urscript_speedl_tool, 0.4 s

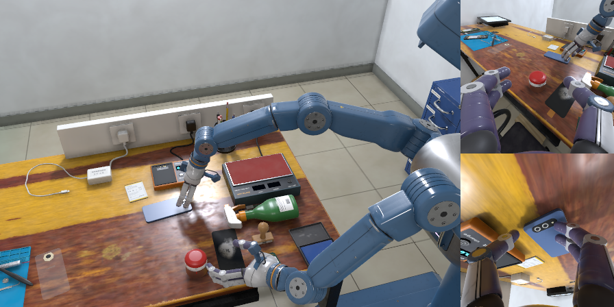R -160 1034 1022, -35 94 -3, -8 -6 -99, 57, tips 0 -38 146, 12 34 146, -12 37 147. L -22 909 684, -75 31 58, 61 0 79, 86, tips 0 52 146, 12 -51 147, -12 -51 147. Camera 1061, -1 64 77, 100 1 0

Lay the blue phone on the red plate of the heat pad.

speedl(in_tool([-0.036, 0.025, -0.032, -0.09, -0.16, -0.11]), a=5) # right
rq_move(70) # right
set_thumb([0.000, -0.042, 0.000]) # right
set_index([0.000, 0.066, 0.003]) # right
set_middle([0.000, 0.042, 0.000]) # right
speedl(in_tool([0.000, 0.000, 0.000, 0.00, 0.00, 0.00]), a=5) # left
rq_move(81) # left
set_thumb([0.000, 0.000, 0.000]) # left
set_index([0.000, 0.000, 0.000]) # left
set_middle([0.000, 0.000, 0.000]) # left
